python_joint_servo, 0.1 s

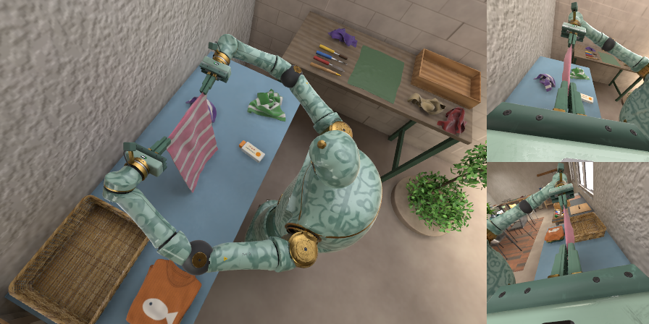R joints 110 35 -81 56 -50 89 -94, 620 -122 444, 0 96 -28, 100 0 -1, 4. L joints 110 35 -82 54 -50 92 -96, 620 134 446, -1 -96 -28, -100 0 1, 4. Torso joints 276. Base. Camera 295 417 1148, 8 -43 -90, -90 -42 12
right.servo_j([1.911, 0.609, -1.416, 0.977, -0.871, 1.555, -1.635])
right.gripper.move(0.004)
left.servo_j([1.921, 0.614, -1.429, 0.943, -0.872, 1.607, -1.675])
left.gripper.move(0.004)
torso.move(0.276)
base.move(0.000, 0.000, 0.000)

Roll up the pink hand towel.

right.servo_j([1.959, 0.554, -1.414, 0.866, -0.889, 1.634, -1.649])
right.gripper.move(0.001)
left.servo_j([1.968, 0.559, -1.427, 0.833, -0.890, 1.682, -1.688])
left.gripper.move(0.000)
